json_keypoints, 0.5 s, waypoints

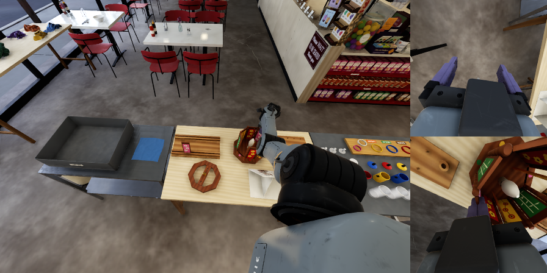R 93 -810 170, 0 0 -100, 46 89 0, 5. L 277 168 290, 18 0 -98, 0 -100 0, 94. Base. Head -66 55. Camera 190 -66 1021, 24 -52 -82, -91 -41 0
{"right": {"points": [92.9, -810.4, 290.3, 87.1, -821.0, 170.2, 98.5, -798.8, 170.3]}, "left": {"points": [255.0, 168.0, 408.1, 277.0, 111.3, 290.0, 276.8, 225.3, 290.2]}, "base": [0.0, 0.0, 0.000], "head": [-1.149, 0.958]}

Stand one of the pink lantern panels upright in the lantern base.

{"right": {"points": [92.8, -810.0, 289.5, 82.8, -829.2, 169.5, 102.8, -790.1, 169.6]}, "left": {"points": [254.9, 168.1, 408.2, 276.9, 111.4, 290.1, 276.8, 225.4, 290.3]}, "base": [0.1, 0.0, 0.000]}
